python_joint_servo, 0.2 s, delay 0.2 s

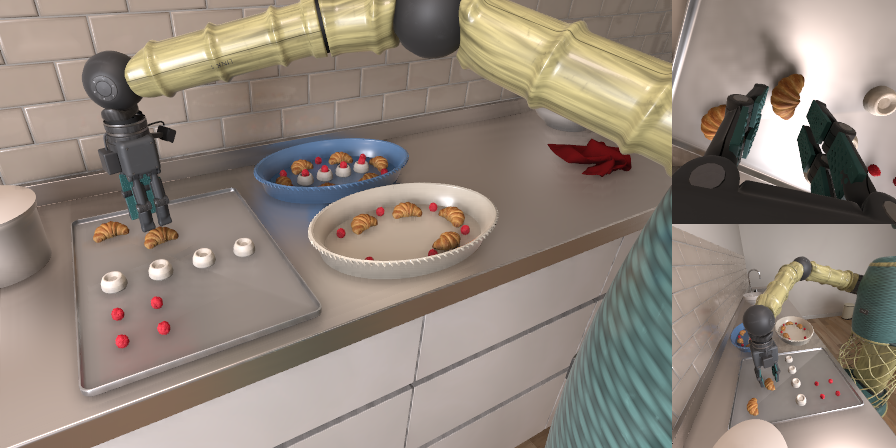R joints 107 -4 63 59 120 77 141, 863 215 67, 0 -1 -100, -100 -8 1, 44. Torso joints 609. Base. Camera 107 366 475, 68 -51 -53, -60 -80 1
arm.servo_j([1.860, -0.078, 1.092, 1.023, 2.088, 1.337, 2.455])
arm.gripper.move(0.044)
torso.move(0.609)
base.move(0.000, 0.000, 0.000)

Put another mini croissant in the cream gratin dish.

arm.servo_j([1.826, -0.082, 1.076, 1.023, 2.068, 1.304, 2.443])
